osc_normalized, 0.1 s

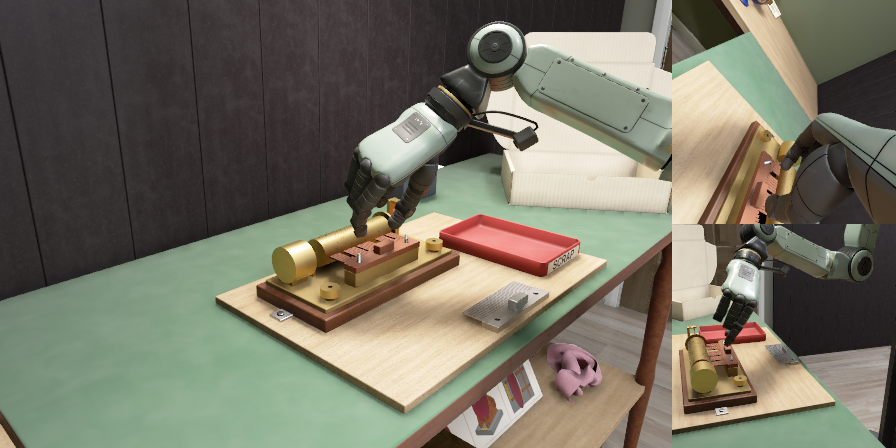R 486 356 119, 40 6 -92, -14 99 0, 23, tips 20 27 149, 20 86 150, 8 53 89, -13 49 80. Camera -153 732 386, 85 -41 -34, -44 -90 0

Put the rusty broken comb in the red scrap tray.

[0.007, -0.021, -0.031, 0.014, -0.048, 0.078, 0.59, 0.000, 0.000, 0.000, 0.000, 0.000, 0.000, 0.000, 0.000, 0.000, 0.000, 0.000, 0.000]
